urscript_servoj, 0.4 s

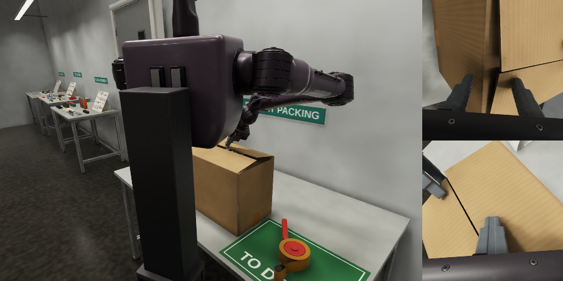R joints 76 36 -99 108 -35 -20 -63, 480 47 337, 33 55 -77, 57 -76 -31, 0. L joints 95 45 -124 81 -50 42 -73, 491 202 310, -23 -53 -81, -33 -74 58, 55. Torso joints 944. Base. Camera -568 -354 725, 86 40 -32, 41 -91 -3
servoj([1.3198, 0.6258, -1.7237, 1.8915, -0.6090, -0.3549, -1.0986]) # right
rq_move(255) # right
servoj([1.6610, 0.7904, -2.1717, 1.4090, -0.8653, 0.7406, -1.2711]) # left
rq_move(128) # left
set_torso([0.944])
set_base([0.000, 0.000, 0.0000])

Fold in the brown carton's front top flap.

servoj([1.4501, 0.7100, -1.6170, 1.9454, -0.7838, -0.2243, -1.0033]) # right
servoj([1.8607, 0.9341, -2.1826, 1.5694, -1.0370, 0.7662, -1.3079]) # left
rq_move(129) # left
set_base([0.000, 0.000, -0.0002])
